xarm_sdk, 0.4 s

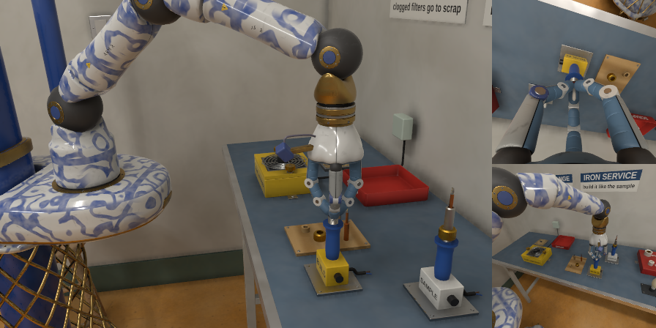R 600 -194 138, 1 -1 -100, 0 100 -1, 1, tips 0 -8 146, 9 4 145, -7 4 145. Base. Camera 567 -867 474, -15 92 -35, 99 15 -5
arm.set_servo_cartesian([600.2, -194.2, 138.4, -179.6, 0.4, 180.0])
arm.set_gripper_position(9)
arm.move_thumb(0.0, -8.5, 145.8)
arm.move_index(8.5, 4.2, 145.2)
arm.move_middle(-7.3, 3.9, 145.4)
base.move(0.0, 0.0, 0.0)

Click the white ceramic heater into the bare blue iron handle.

arm.set_servo_cartesian([600.1, -195.3, 134.1, -179.7, -0.3, 179.9])
arm.set_gripper_position(0)
arm.move_thumb(0.0, -4.5, 144.6)
arm.move_index(4.9, 1.8, 144.4)
arm.move_middle(-3.2, 2.1, 144.2)
base.move(0.2, -0.1, 0.0)
